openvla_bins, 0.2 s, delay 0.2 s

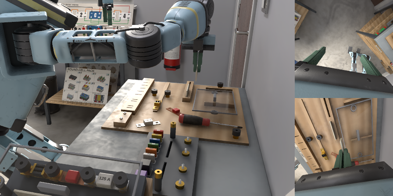R 181 -108 1034, 1 92 39, 98 8 -21, 3. L -209 -403 1490, 0 92 39, 32 37 -87, 110. Base. Camera 1255, 0 -92 -39

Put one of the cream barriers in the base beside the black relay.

127 137 91 128 128 128 0 128 128 128 128 128 128 255 128 128 128
